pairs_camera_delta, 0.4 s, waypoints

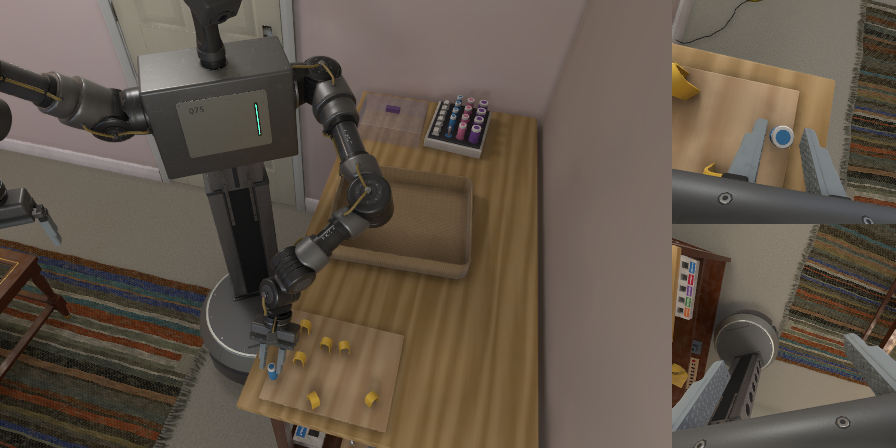R -594 41 921, -1 66 75, -96 21 -20, 110. L -159 347 1193, -14 93 34, -96 -21 17, 33. Base. Camera 1194, 1 -66 -75

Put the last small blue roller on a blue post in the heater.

R: position x=+0 y=+0 z=+0 | L: position x=+1 y=+6 z=+7 rotation rx=-0.2 ry=+0.0 rz=+0.0 | base forward=+0 left=+0 turn_left=+0.0
